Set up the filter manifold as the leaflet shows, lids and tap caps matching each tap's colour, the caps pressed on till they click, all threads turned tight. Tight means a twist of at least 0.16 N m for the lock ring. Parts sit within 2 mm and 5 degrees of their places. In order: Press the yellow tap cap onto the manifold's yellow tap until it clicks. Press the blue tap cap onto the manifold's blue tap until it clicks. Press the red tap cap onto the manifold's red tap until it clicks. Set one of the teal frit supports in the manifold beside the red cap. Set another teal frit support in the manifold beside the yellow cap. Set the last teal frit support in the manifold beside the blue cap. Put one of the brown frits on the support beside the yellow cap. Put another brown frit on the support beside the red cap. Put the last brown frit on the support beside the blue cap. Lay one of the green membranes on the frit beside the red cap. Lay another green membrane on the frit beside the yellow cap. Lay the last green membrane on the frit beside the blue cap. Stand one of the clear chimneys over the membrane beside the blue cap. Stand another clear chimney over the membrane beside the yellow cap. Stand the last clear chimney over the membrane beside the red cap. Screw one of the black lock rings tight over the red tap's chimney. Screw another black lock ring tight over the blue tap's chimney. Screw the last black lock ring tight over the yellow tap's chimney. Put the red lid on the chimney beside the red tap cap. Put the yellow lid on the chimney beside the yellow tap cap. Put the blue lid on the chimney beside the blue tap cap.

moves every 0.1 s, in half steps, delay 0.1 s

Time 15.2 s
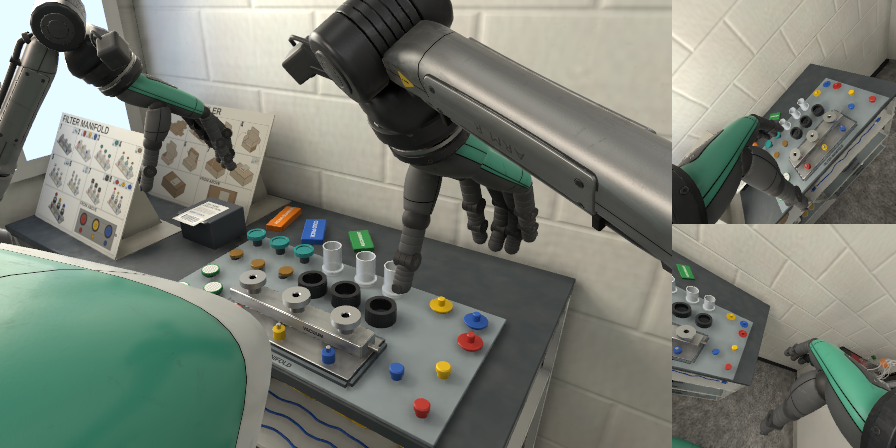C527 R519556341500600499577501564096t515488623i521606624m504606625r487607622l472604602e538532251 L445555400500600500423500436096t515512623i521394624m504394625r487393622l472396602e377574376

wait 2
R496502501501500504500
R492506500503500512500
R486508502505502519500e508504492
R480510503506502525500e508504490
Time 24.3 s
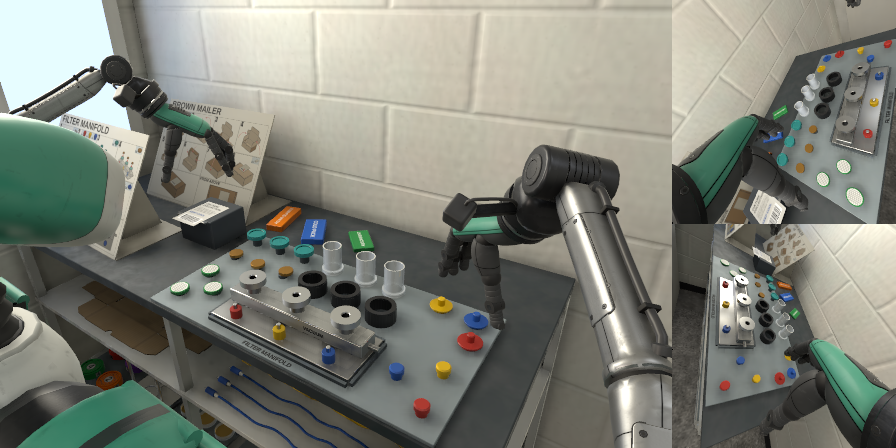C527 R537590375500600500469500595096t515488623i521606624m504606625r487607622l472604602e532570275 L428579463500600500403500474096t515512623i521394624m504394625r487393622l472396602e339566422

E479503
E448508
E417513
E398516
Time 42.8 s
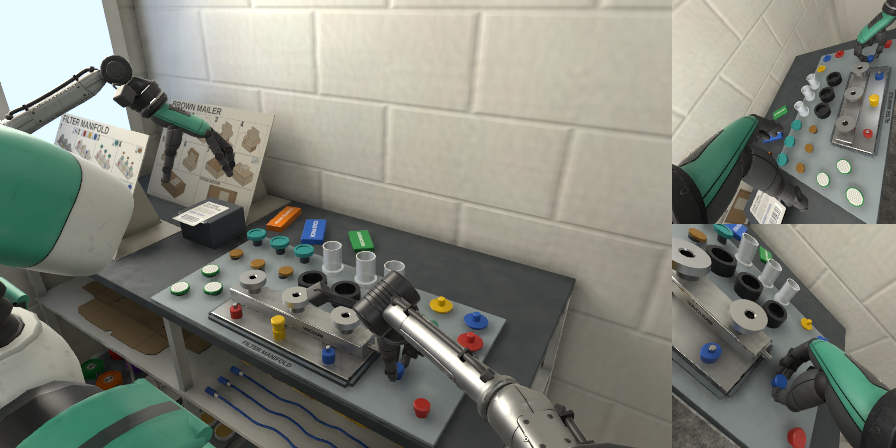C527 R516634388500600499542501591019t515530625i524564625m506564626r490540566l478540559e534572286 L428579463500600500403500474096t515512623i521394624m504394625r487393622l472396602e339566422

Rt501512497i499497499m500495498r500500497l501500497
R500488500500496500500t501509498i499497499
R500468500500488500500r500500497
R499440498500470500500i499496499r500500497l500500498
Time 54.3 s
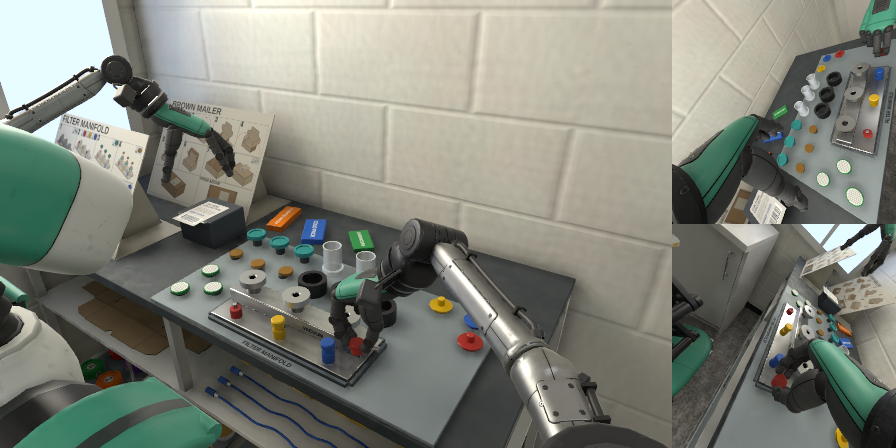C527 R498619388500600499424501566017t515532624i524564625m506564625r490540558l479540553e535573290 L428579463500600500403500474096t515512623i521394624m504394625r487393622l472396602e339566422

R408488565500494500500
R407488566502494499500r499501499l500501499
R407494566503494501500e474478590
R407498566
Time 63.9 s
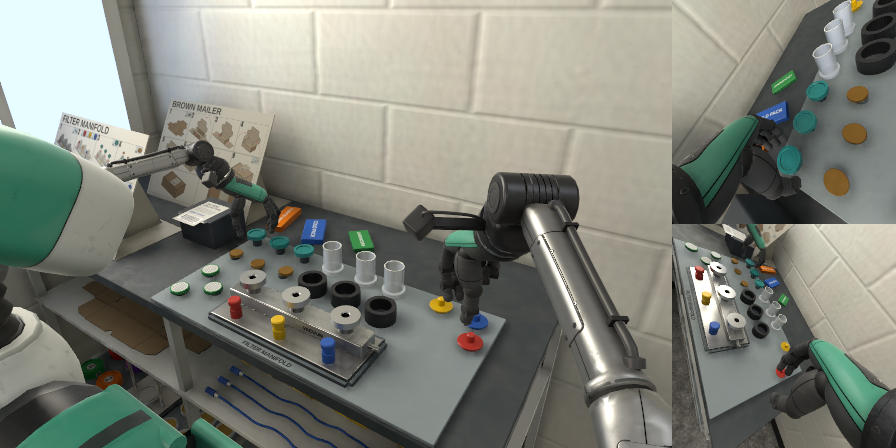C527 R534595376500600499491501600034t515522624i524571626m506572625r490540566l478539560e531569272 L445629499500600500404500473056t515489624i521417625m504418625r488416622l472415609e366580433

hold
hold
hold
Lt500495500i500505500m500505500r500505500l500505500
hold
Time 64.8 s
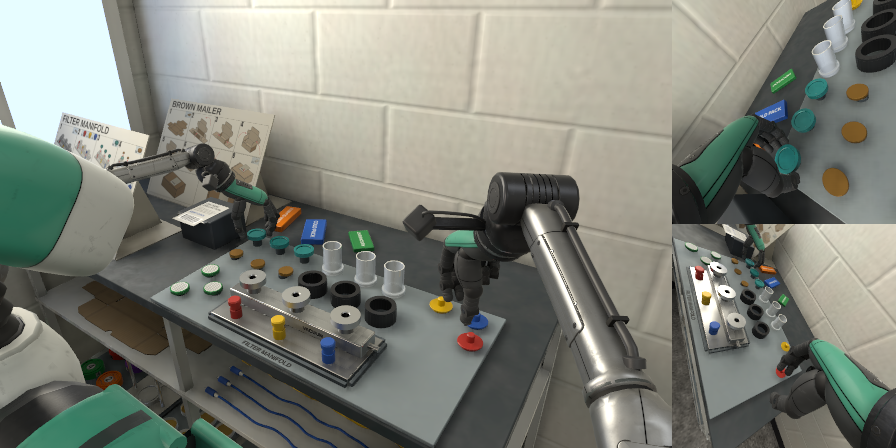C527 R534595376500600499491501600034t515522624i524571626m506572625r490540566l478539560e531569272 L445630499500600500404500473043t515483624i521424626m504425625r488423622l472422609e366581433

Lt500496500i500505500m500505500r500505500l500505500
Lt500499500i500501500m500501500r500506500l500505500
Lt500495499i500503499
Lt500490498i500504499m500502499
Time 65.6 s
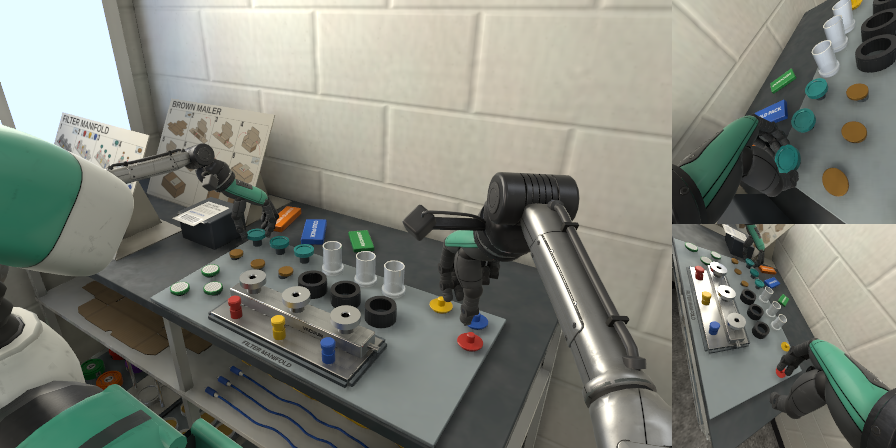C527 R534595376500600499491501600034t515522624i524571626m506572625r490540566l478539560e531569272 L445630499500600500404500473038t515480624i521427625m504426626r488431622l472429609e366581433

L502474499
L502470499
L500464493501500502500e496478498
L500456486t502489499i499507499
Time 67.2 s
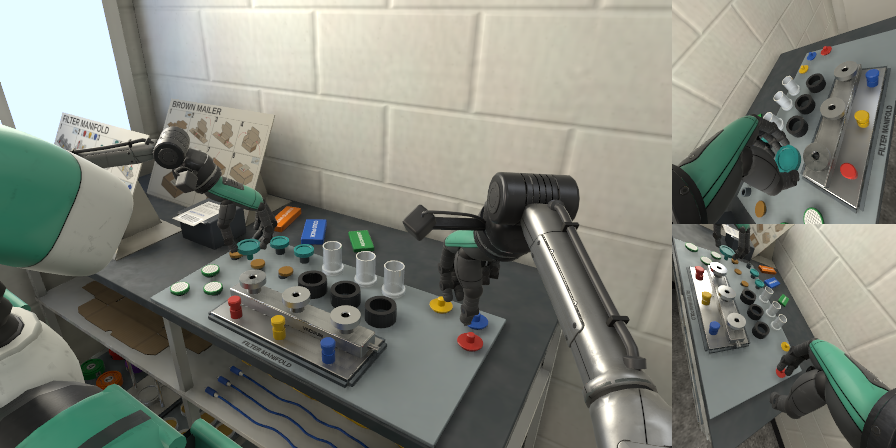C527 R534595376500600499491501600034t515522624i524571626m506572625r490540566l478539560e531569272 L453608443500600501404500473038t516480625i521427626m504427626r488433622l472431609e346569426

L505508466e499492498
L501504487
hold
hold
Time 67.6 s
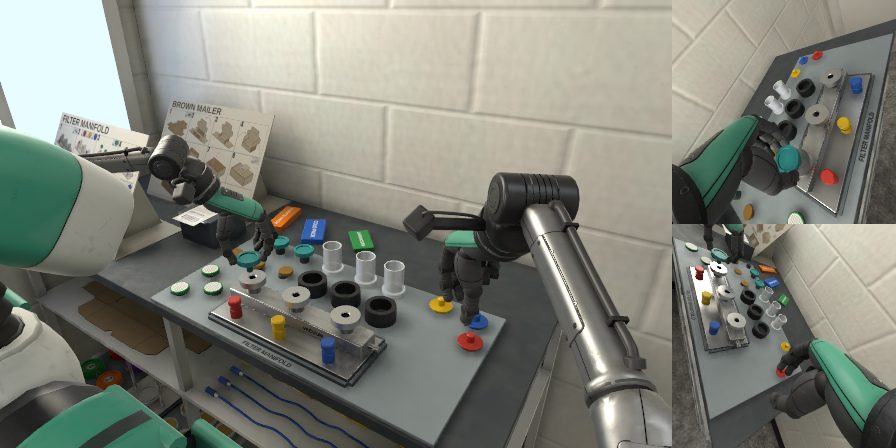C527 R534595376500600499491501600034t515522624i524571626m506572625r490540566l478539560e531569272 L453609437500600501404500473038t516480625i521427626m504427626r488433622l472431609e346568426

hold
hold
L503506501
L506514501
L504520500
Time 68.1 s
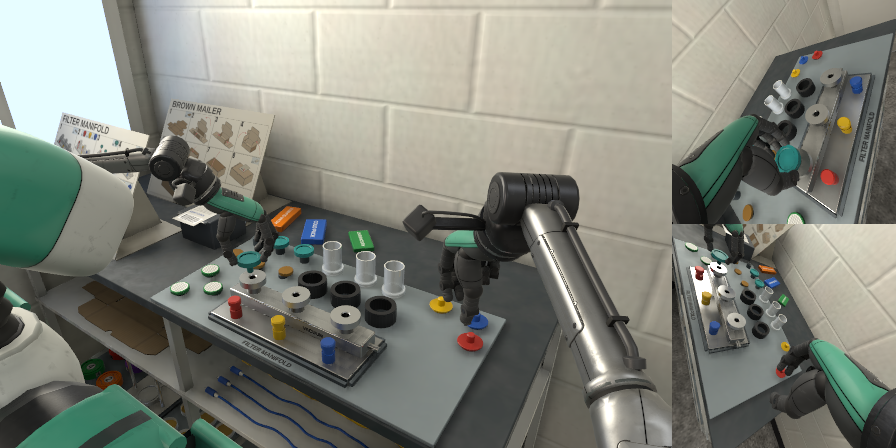C527 R534595376500600499491501600034t515522624i524571626m506572625r490540566l478539560e531569272 L454610437500600501404500473038t516480625i521427626m504427626r488433622l472431609e346568426

L502522499t499489498
L500524500
L498524501
L498522501
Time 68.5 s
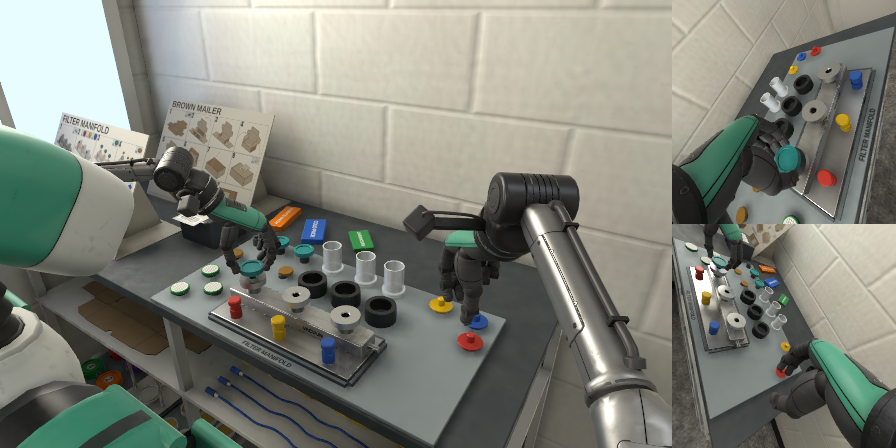C527 R534595376500600499491501600034t515522624i524571626m506572625r490540566l478539560e531569272 L454615437500600501404500473038t515480625i521427626m504427626r488433622l472431609e347570427

L500518500
hold
hold
hold
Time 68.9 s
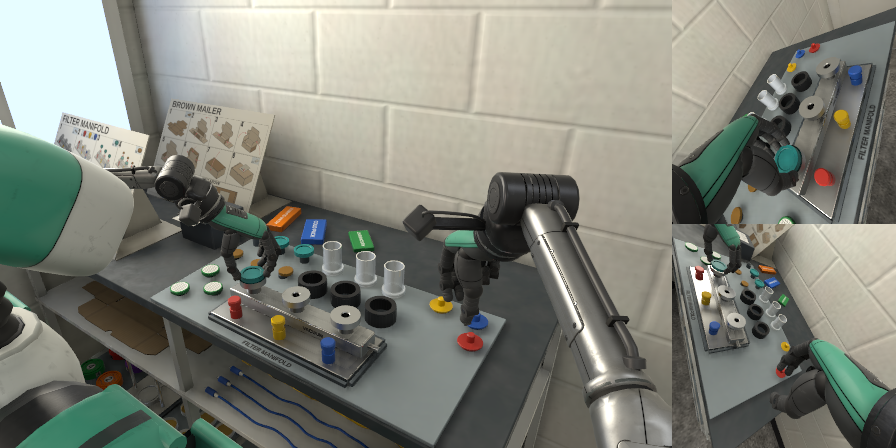C527 R534595376500600499491501600034t515522624i524571626m506572625r490540566l478539560e531569272 L454618437500600501404500473038t514481625i521428626m504427626r488433622l472431609e347571427

L500502500t501491499i500505499m501504499
Lt500497500i500502500m500501500
L500500500t500501500i500499500m500499500r500499500l500499500
Lt500501500i500498500m500498500r500498500l500498500
Lt500502500i500498500m500498500r500497500l500497500
Lt500502500i500497500m500497500r500497500l500497500
Lt500505500i500495500m500495500r500493500l500493500
Lt501507500i500492500m500493500r500488500l501488500
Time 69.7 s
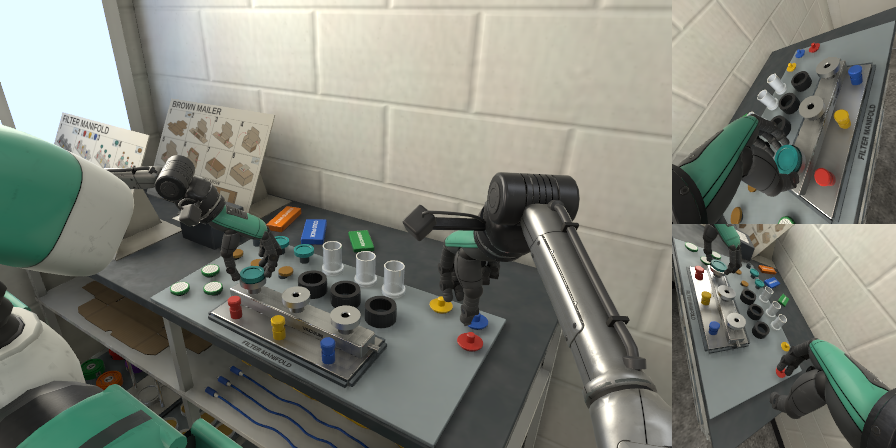C527 R534595376500600499491501600034t515522624i524571626m506572625r490540566l478539560e531569272 L454618437500600501404500473043t514483625i521425626m504424626r488431622l472428609e347571427

Lr500488500l501490500
Lt501503500
Ll500496500
hold
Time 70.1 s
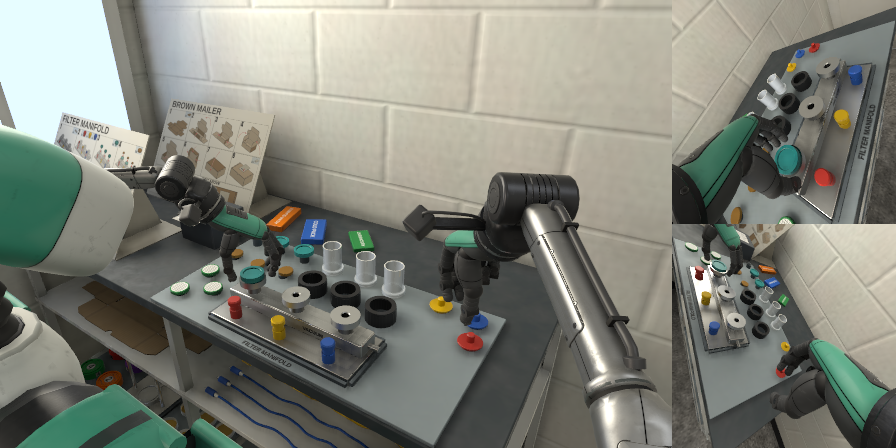C527 R534595376500600499491501600034t515522624i524571626m506572625r490540566l478539560e531569272 L454618437500600501404500473057t515490625i521417626m504418626r488418622l473417609e347571427

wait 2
L499496498
L500482500
L499470503
L503468519
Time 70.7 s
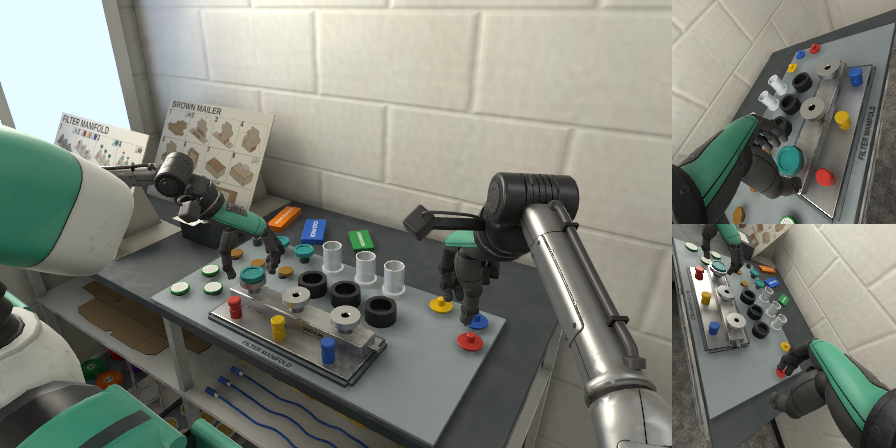C527 R534595376500600499491501600034t515522624i524571626m506572625r490540566l478539560e531569272 L454616437500600501404500473057t515490625i521417626m504417626r488417622l473414609e347571427

L505476542
L509488570
L512498594e528496511
L515508606e535498511
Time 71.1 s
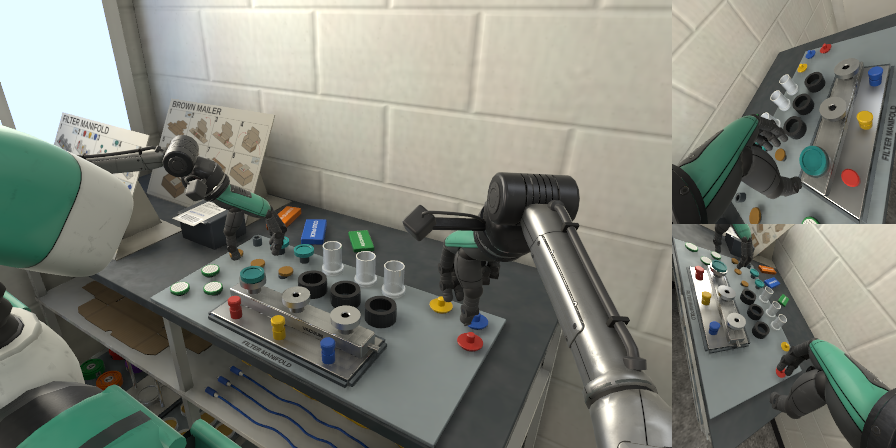C527 R534595376500600499491501600034t515522624i524571626m506572625r490540566l478539560e531569272 L455612448500600501404500473057t515490625i521417626m504417626r488417622l473414609e349570428

L515514611e541504512
L513522610
L513526607
R500500500 L513532600502500499500
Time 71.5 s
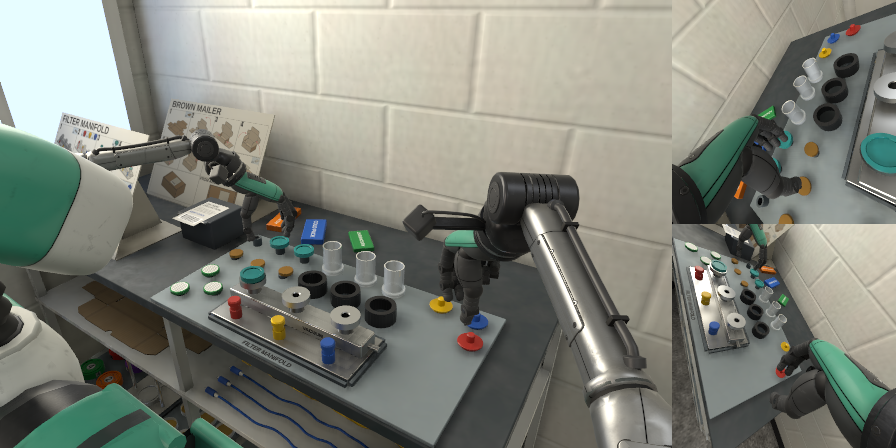C527 R534595376500600499491501600034t515522624i524571626m506572625r490540566l478539560e531569272 L458615472499600500404499473057t515490625i521417626m504417626r488417622l473414609e358571430

L511534590
L506532562502500499500
L502528534
L501516513
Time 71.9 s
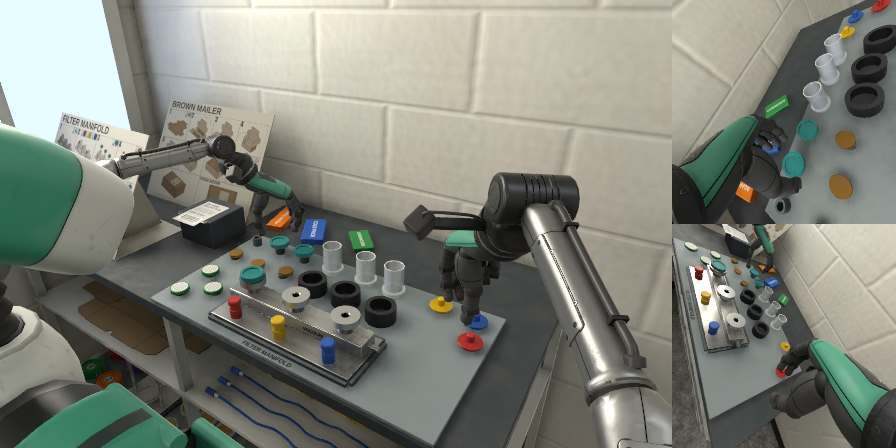C527 R535596376500600499491501600034t515522624i524571626m506572625r490540566l478539560e531569272 L460622488499600500404500473057t515490625i521417626m504417626r488417622l473414609e370576432

hold
hold
hold
L497508499
L496518500
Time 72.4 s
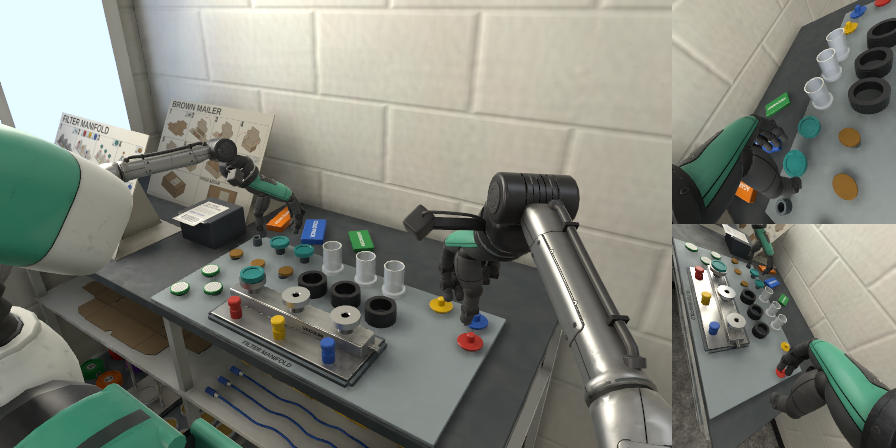C527 R534595376500600499491501600034t515522624i524571626m506572625r490540566l478539560e531569272 L460623489500600501404500473057t515490625i521417626m504417626r488417622l473414609e372577433

L496524500
L498522501
L500518500e500500500
L500516500
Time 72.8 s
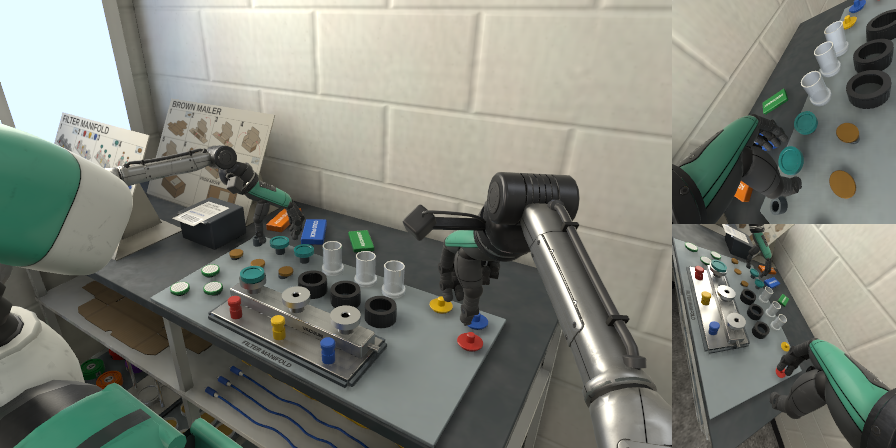C527 R534595376500600499491501600034t515522624i524571626m506572625r490540566l478539560e531569272 L460628489500600501404500473057t515490625i521417626m504417626r488417622l473414609e371579433

hold
hold
hold
hold
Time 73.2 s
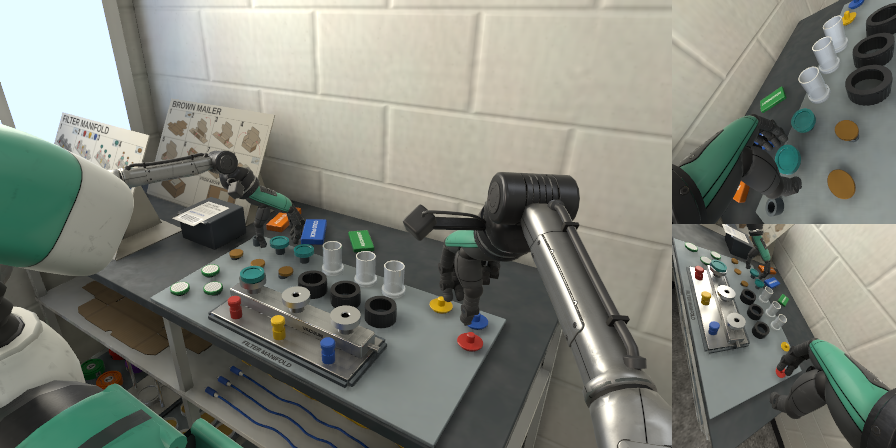C527 R534595376500600499491501600034t515522624i524571626m506572625r490540566l478539560e531569272 L460630489500600501404500473057t515490625i521417626m504417626r488417622l473414609e371579433

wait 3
Lt500495500i500505500m500506500r500505500l500504500
hold
Lm500506500r500505500l500504500
Lt500496500i500505500m500506500r500505500l500504500
Lt500496500i500506500m500506500r500505500l500504500
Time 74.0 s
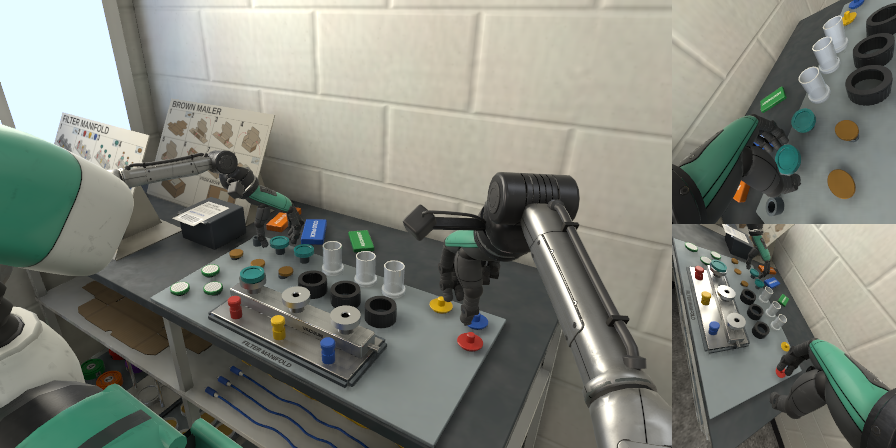C527 R534595376500600499491501600034t515522624i524571626m506572625r490540566l478539560e531569272 L460630489500600501404500473048t515486625i521422626m504423626r488422622l473418609e371579433

Lt500496500i500506500m500506500r500505500l500504500
Lt500495500i500506500m500503500r500505500l500504500
Lt500499499i500502499m500502499r500506500l500504500
Lt500495499i500503499m500502499r500506500l500509500
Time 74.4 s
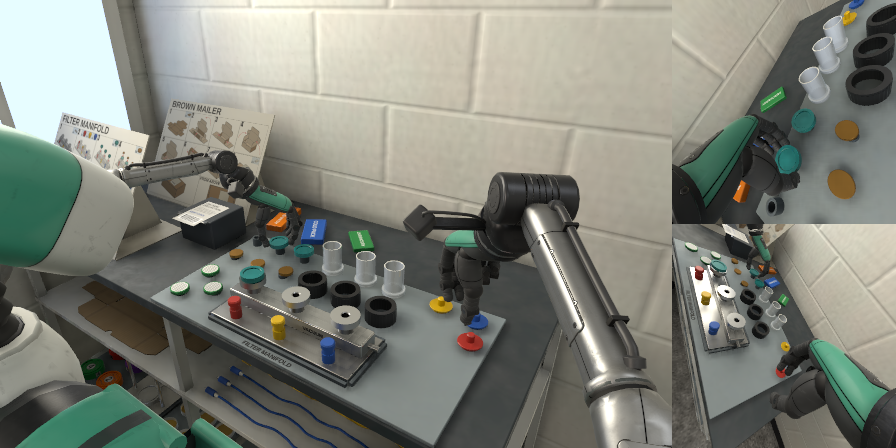C527 R534595376500600499491501600034t515522624i524571626m506572625r490540566l478539560e531569272 L460630489500600501404500473040t515483625i521427626m504428626r488428622l473423609e371579433

Lt500490498i499505499m500504499
L499492498t500491499
L499482498r500501500
L500472500i500505499
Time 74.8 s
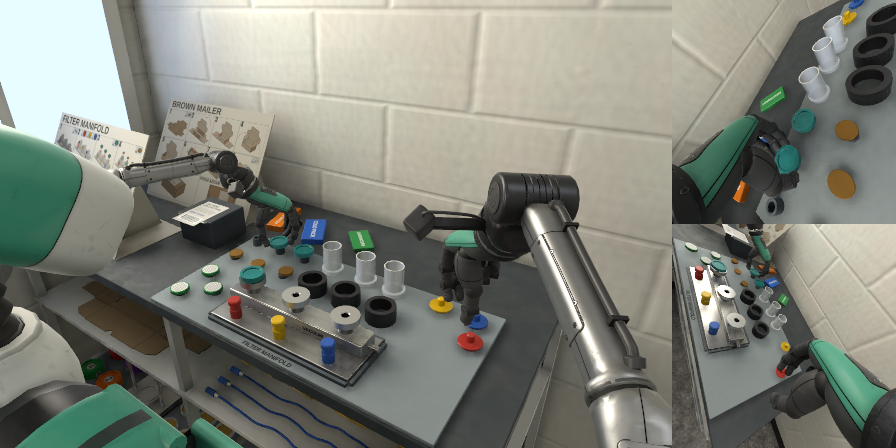C527 R534595376500600499491501600034t515522624i524571626m506572625r490540566l478539560e531569272 L460629489500600501404500473039t515482624i521428626m503428626r488434622l473432609e371579433

L498470501
L500462493
L504452476501500502500
L511444450
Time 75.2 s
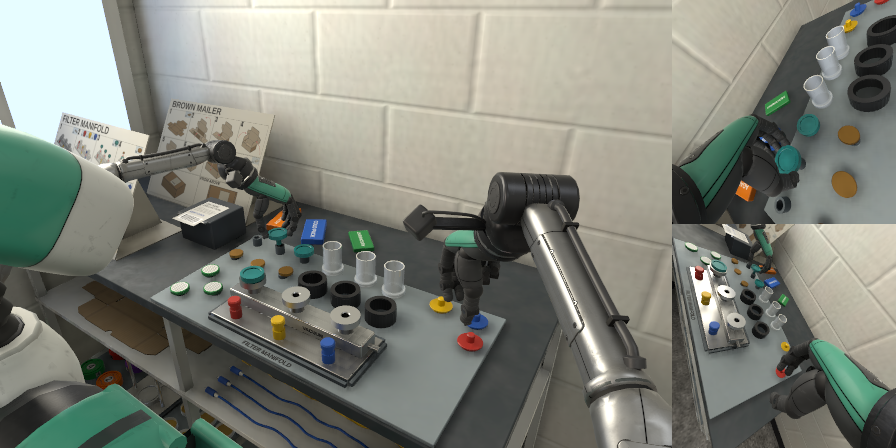C527 R534595376500600499491501600034t515522624i524571626m506572625r490540566l478539560e531569272 L460623489500600501404500473039t515482624i521428625m503428626r488434622l473432609e371576433

L518446420e472468494
L522456399e469466491
L522466389t501489498i500505499
L525476385t501488498i500506499m501505498
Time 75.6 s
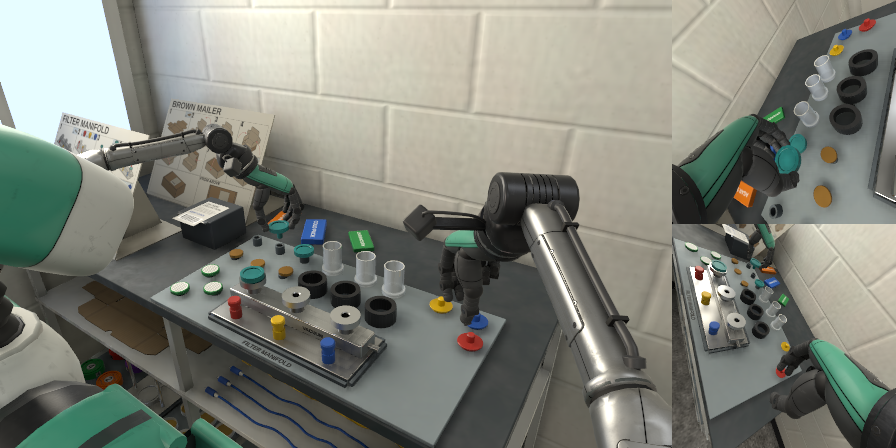C527 R534596376500600499491501600034t515522624i524571626m506572625r490540566l478539560e531569272 L463612473499600502404500473039t515482624i521428625m503428626r488434622l473432609e365570431

L526482384
L525486385
L525490385e506474494
L524494388
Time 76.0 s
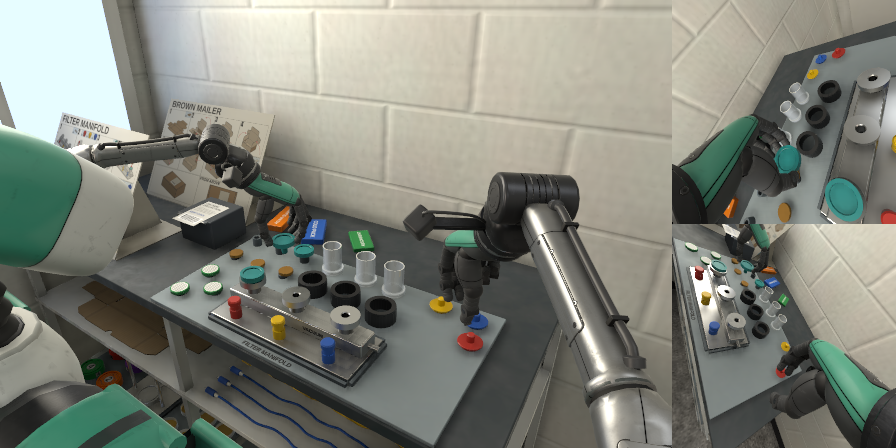C527 R534595376500600499491501600034t515522624i524571626m506572625r490540566l478539560e531569272 L469608449499600502404500473038t515482624i522428625m504428625r488434622l473432609e363566430

L523500391
L521502409
L513508435
L506508465
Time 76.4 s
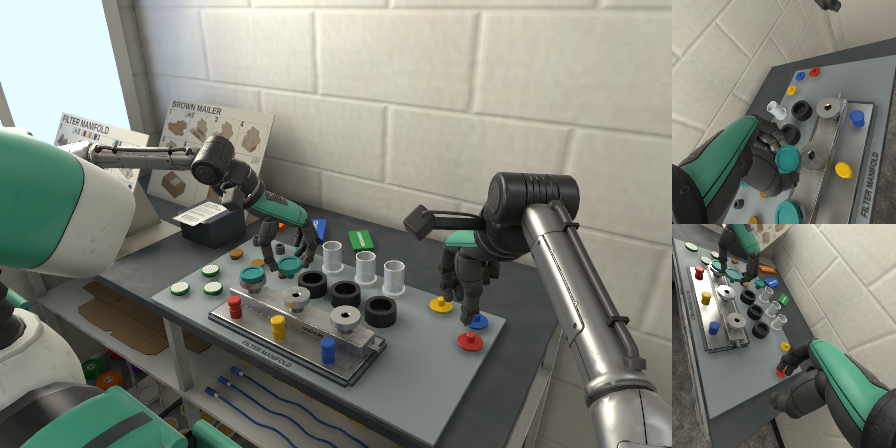C527 R534595376500600499491501600034t515522624i524571626m506572625r490540566l478539560e531570272 L474608427500600502404500473038t515482624i522428625m504428625r488434622l473432609e367561429

L503506486t501490499
L501502497t501492499i499505499m500504499
hold
hold
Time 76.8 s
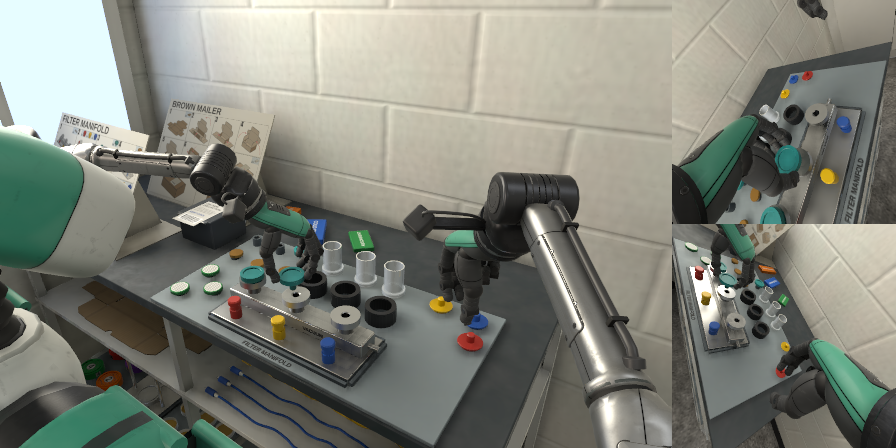C527 R534595376500600499491501600034t515522624i524571626m506572625r490540566l478539560e531570272 L475609422500600502404500473038t516482624i521428625m504428625r488434622l473432609e368561429

L503506501497500499500
L507512503
L505518504
L501520502
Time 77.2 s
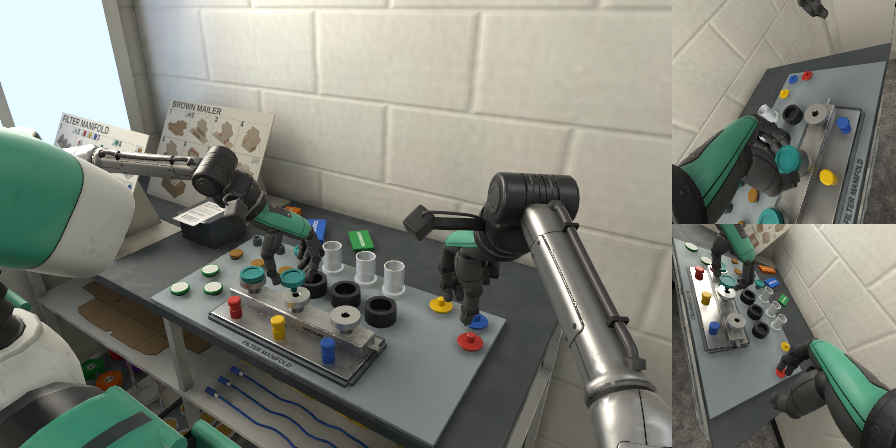C527 R534595376500600499491501600034t515522624i524571626m506572625r490540566l478539560e531570272 L476611422500600500404500473038t516482624i521428625m504428625r488434622l473432609e369562430

L499522498e500500500
L499524498
L500524500
L500520500
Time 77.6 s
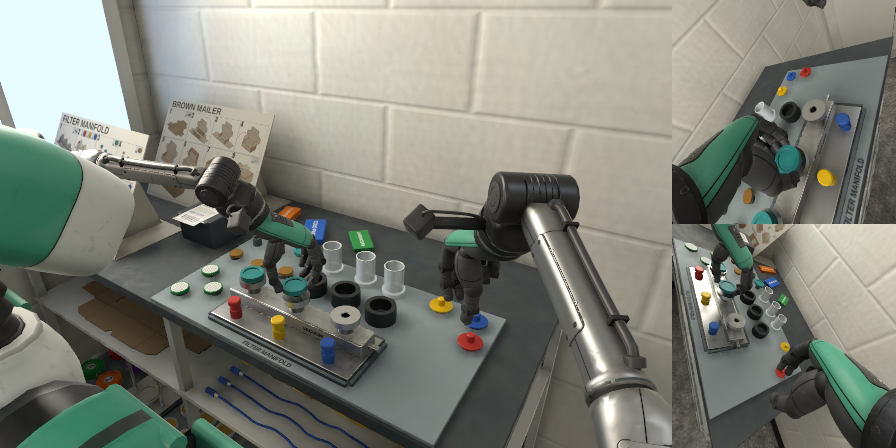C527 R534595376500600500491501600034t515522624i524571626m506572625r490540566l478539560e531569272 L476615422500600500404500473038t516482624i521428625m504428625r488434622l473432609e369562430

L500510500
L499504498
Lt499490498
Lt499489498i500506499
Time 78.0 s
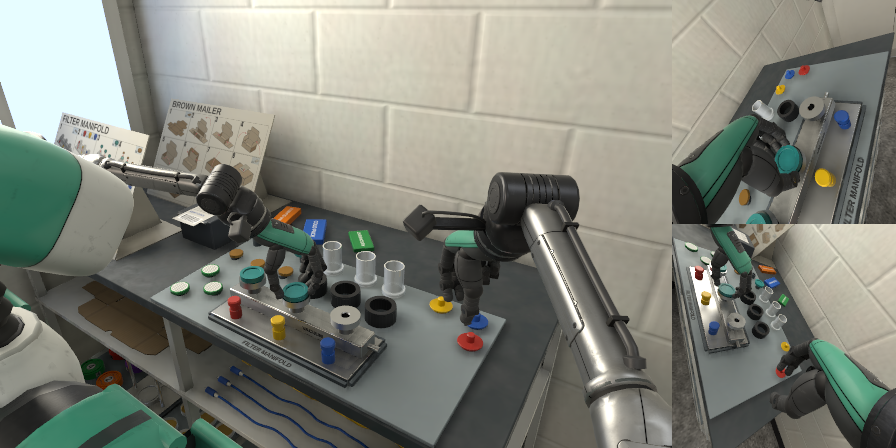C527 R534595376500600499491501600034t515522624i524571626m506572625r490540566l478539560e531569272 L476618422500600501404500473038t516482624i521428625m504429625r488434622l473432609e369563430

Lt500491499i500504499m500503500
Lt500497500i500501500m500501500
L498502501t501501500i500499500m500499500r500499500l500499500
Lt501501500i500498500m500498500r500498500l500498500
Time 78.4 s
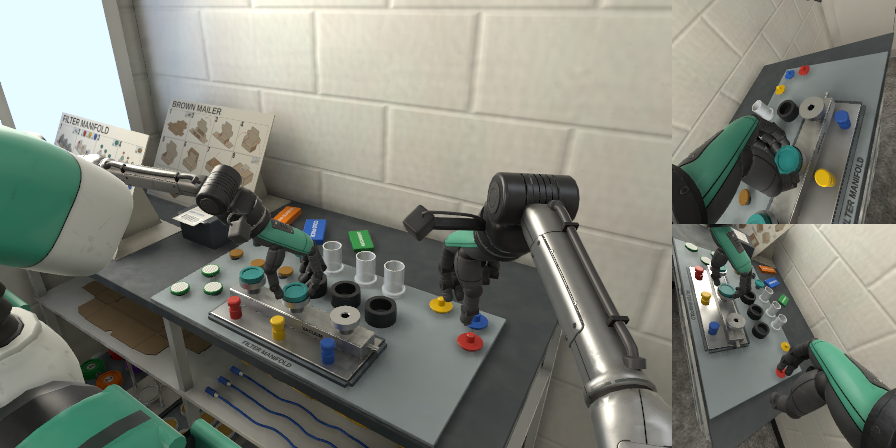C527 R534595376500600499491501600034t515522624i524571626m506572625r490540566l478539560e531569272 L476618422500600501404500473039t515483624i521428625m504429625r488434622l473432609e369564430

Lt501502500i500498500m500497500r500497500l500497500
Lt500502500i500497500m500497500r500497500l500497500
Lt500505500i500494500m500493500r500493500l500493500
Lt499506500i500491500m500491501r500488500l500485500
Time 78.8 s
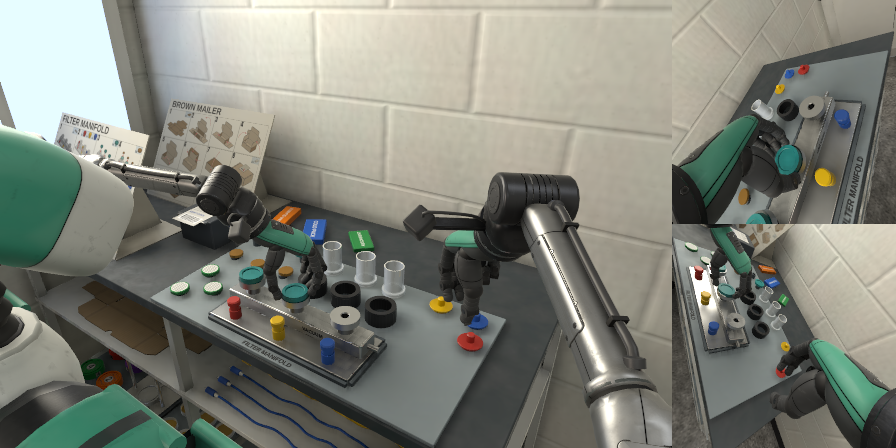C527 R534595376500600499491501600034t515522624i524571626m506572625r490540566l478539560e531569272 L476618422500600500404500473043t516485625i521426625m504426625r488431622l473429609e369564430

Lt499504500r500488500l500487500
Lt499501500r500491500
hold
hold
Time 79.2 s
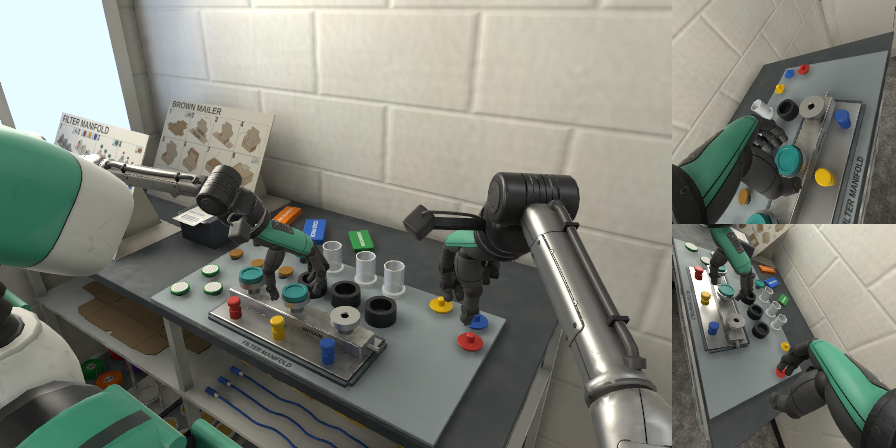C527 R534595376500600499491501600034t515522624i524571626m506572625r490540566l478539560e531569272 L476618422500600500404500473057t515490625i521417625m504417626r488418622l472415610e369564430

hold
hold
L500494500
L500482500
L500468504
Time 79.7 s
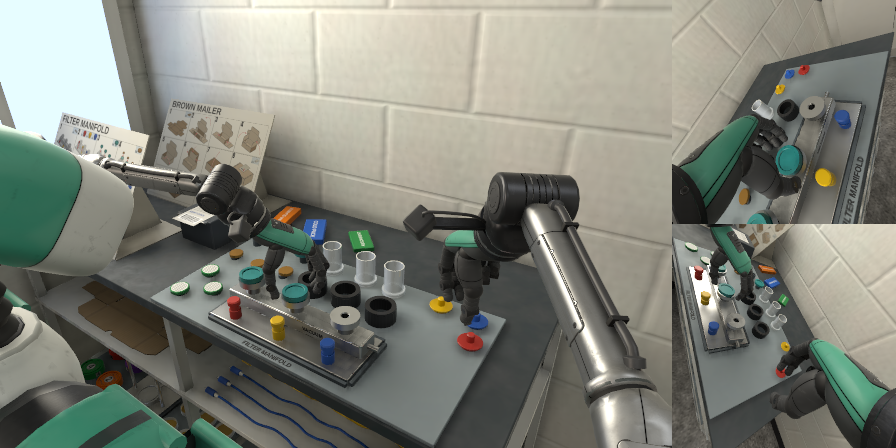C527 R534595376500600499491501600034t515522624i524571626m506572625r490540566l478539560e531569272 L476617422500600500404500473057t515489625i521417625m504417626r488417622l472415609e369564430

L499466524
L500472549
L499484581
L499494607e499512503
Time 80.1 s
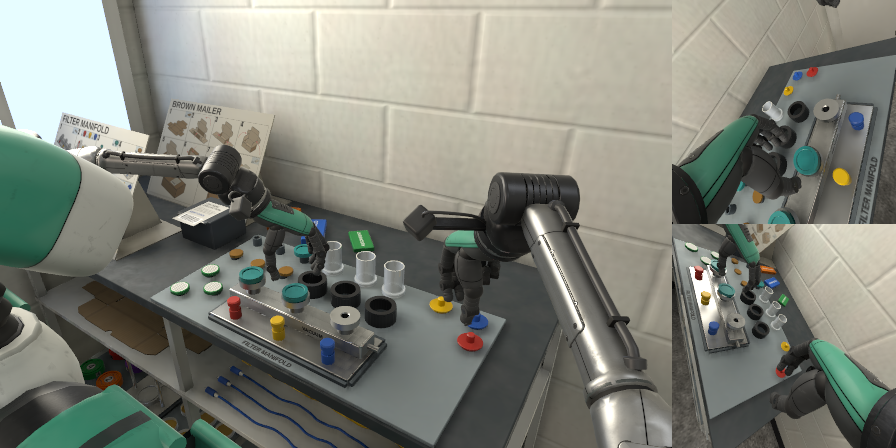C527 R534595376500600499491501600034t515522624i524571626m506572625r490540566l478539560e531569272 L476611429500600500404500473057t515489625i521417625m504417626r488417622l472415609e368563430

L500504620e505514504
L500512620e515518505
L499518619502500499500
L500522616
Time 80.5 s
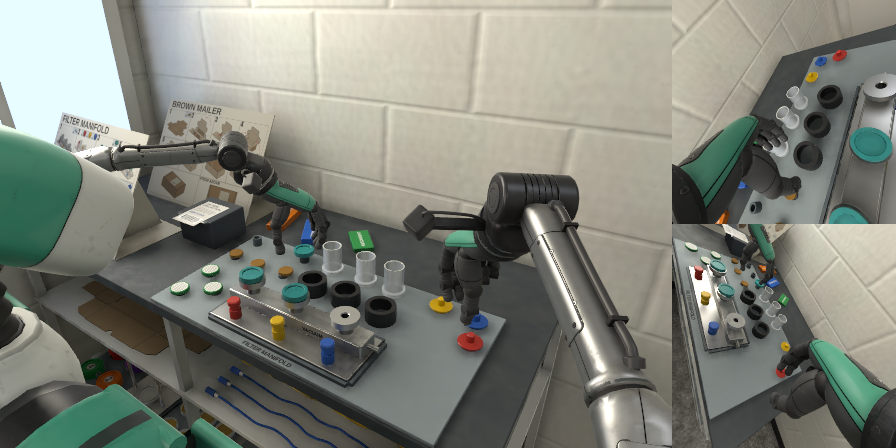C527 R534595376500600499491501600034t515522624i524571626m506572625r490540566l478539560e531569272 L476612455499600500404499473057t515489625i521417625m504417626r488417622l472415609e370566431

L499536607
L500540594
L500540564
L499532532
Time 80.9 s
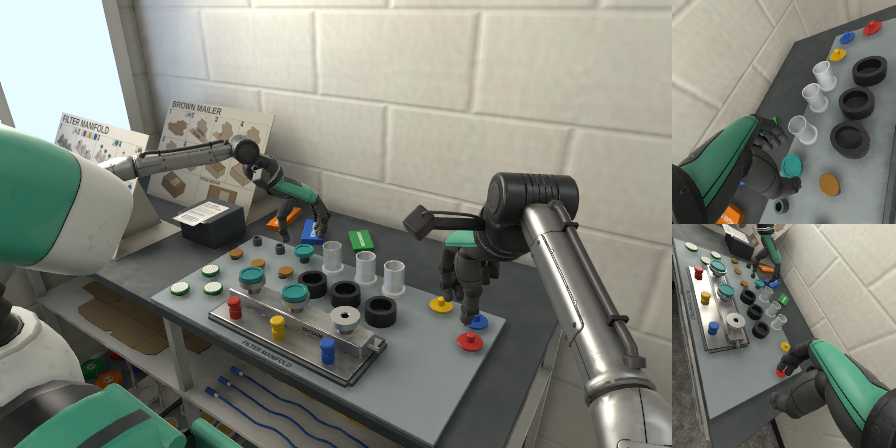C527 R534596376500600499491501600034t515522624i524571626m506572625r490540566l478539560e531569272 L475620476500600500404500473057t515489625i521417625m504417626r488417622l472415609e378573432

L499518510
hold
hold
hold
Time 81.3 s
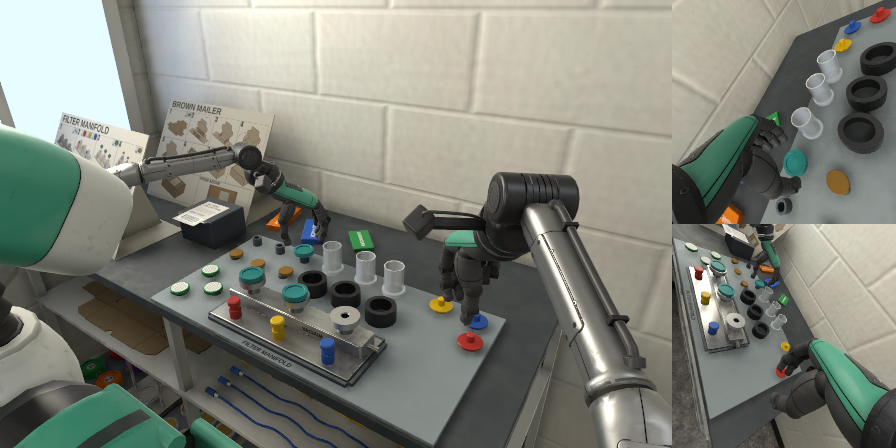C527 R534595376500600499491501600034t515522624i524571626m506572625r490540566l478539560e531569272 L475623479500600501404500473057t515489625i521417625m504417626r488417622l472415609e380576432

L497508499
L496516500503498501500
L497522499e496500500
L499522498500500500500
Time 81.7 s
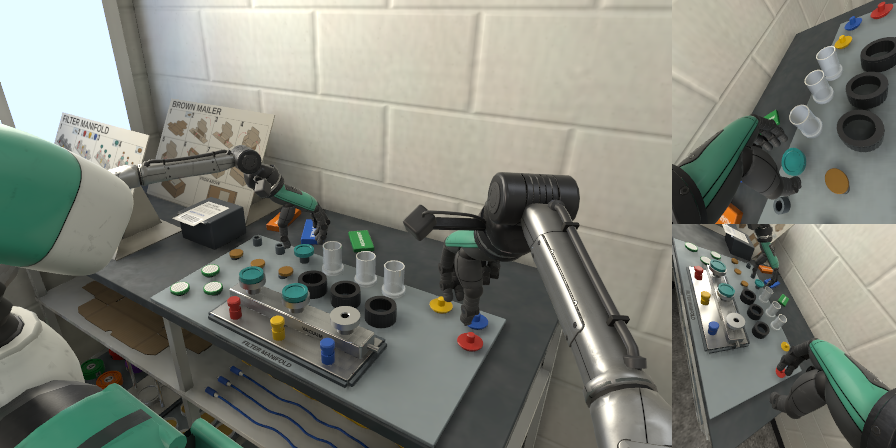C527 R534595376500600499491501600034t515522624i524571626m506572625r490540566l478539560e531569272 L475625479499600502404500472057t515489625i521417625m504417626r488417622l472415609e379576432

L500520500
L500516500
hold
hold
